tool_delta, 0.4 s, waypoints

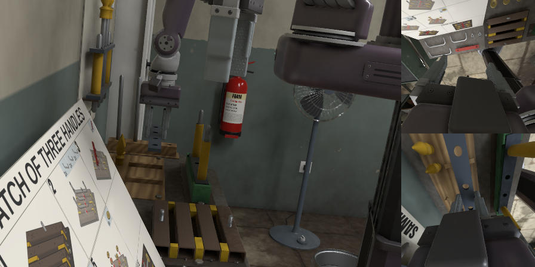R -77 274 1118, -1 100 0, 100 1 8, 30. L 41 50 592, -1 100 0, 29 0 96, 94. Camera 386, 3 23 97, 99 -13 0

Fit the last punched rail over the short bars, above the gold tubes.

R488589411499500500470 L500500500
